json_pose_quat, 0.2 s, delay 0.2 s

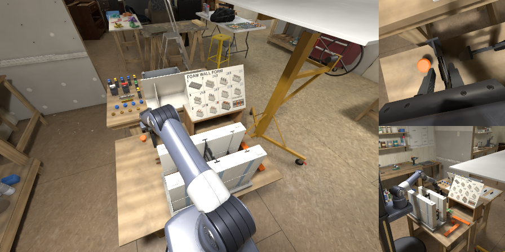R 766 136 139, 41 1 -91, 2 -100 0, 32. Base. Head -20 47. Camera 17 126 920, 64 -24 -73, -35 -94 0
{"arm": {"position": [0.766, 0.136, 0.139], "rotation": [0.002, -0.978, -0.009, -0.209], "gripper": 0.032}, "base": [0.000, 0.000, 0.000], "head": [-0.355, 0.819]}

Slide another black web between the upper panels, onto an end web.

{"arm": {"position": [0.768, 0.136, 0.133], "rotation": [0.002, -0.978, -0.010, -0.208], "gripper": 0.000}}
